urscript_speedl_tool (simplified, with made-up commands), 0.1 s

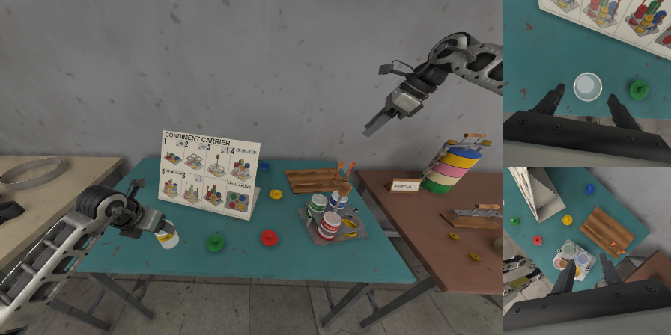R 357 208 478, -32 91 25, 55 -4 84, 44. L -285 451 300, 6 94 35, 99 0 -17, 80. Base. Camera 558, 0 60 80, 100 0 0

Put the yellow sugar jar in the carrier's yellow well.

right: speedl(in_tool([0.000, 0.000, 0.000, 0.00, 0.00, 0.00]), a=5)
right: rq_move(154)
left: speedl(in_tool([0.003, -0.001, 0.113, 0.00, 0.00, 0.00]), a=5)
left: rq_move(70)
set_base([0.000, 0.000, 0.00])
